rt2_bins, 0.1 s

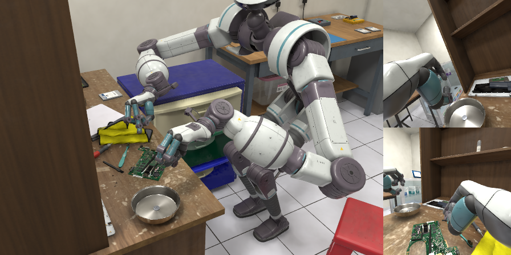R 722 78 112, 31 68 -67, 84 13 53, 0, tips 30 54 100, 26 59 153, 9 54 94. L 760 381 163, 68 18 -71, -60 -43 -68, 9, tips 24 -37 133, 26 -79 136, 8 -54 92. Camera 1086 1169 811, -40 -75 -52, -88 47 0

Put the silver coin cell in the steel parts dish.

1 128 128 128 128 128 128 255 128 128 128 128 128 128 128 128 128 128 128 128 128 128 128 235 128 128 128 128 128 128 128 128 128
